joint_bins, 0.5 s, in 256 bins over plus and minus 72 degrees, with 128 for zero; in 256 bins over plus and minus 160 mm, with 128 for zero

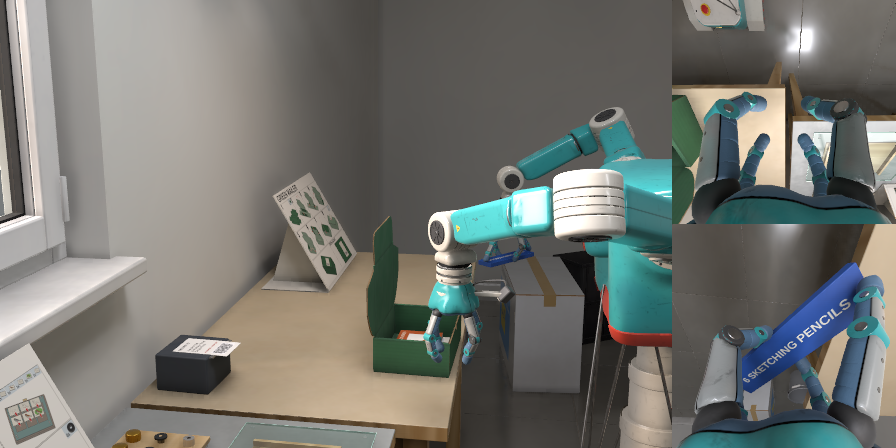R joints 62 111 -85 108 102 -60 47, 318 -569 833, 0 1 -100, 78 -63 0, 39, tips 0 -25 123, 88 0 115, 0 27 122, -91 0 113. L joints 96 84 -97 119 100 -72 6, 397 341 891, -1 0 -100, -71 70 1, 54, tips 0 33 123, 33 0 123, 0 -34 123, -33 0 123. Torso joints 366. Base. Camera 299 1705 1410, 21 -95 -21, -98 -21 -1

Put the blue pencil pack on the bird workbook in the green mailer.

128 129 128 129 128 128 128 49 128 128 128 128 128 128 128 128 128 128 128 128 128 129 128 129 128 128 128 108 128 128 128 128 128 128 128 128 128 128 128 128 128 120 129 124
